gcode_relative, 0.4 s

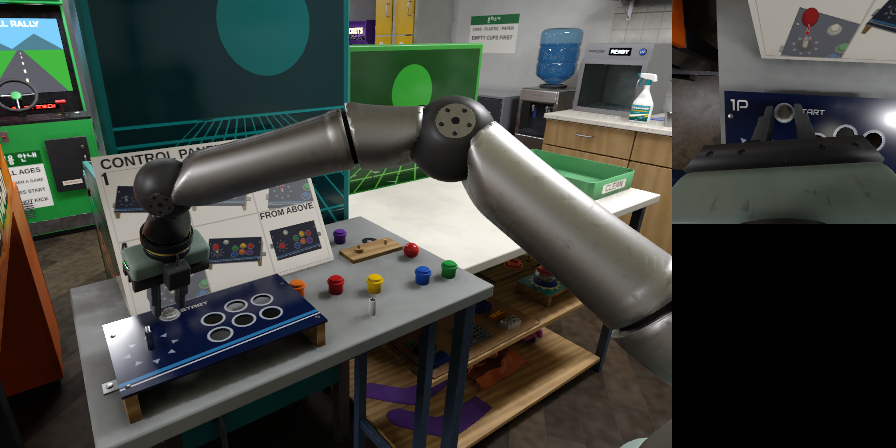R 638 388 73, 35 5 -94, 13 -99 0, 28. Base. Camera -17 490 456, 78 -50 -38, -54 -84 -1

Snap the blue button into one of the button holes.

G91 G1 X-1.6 Y-9.5 Z11.2 A0.0 B0.1 C-0.4 S27.8
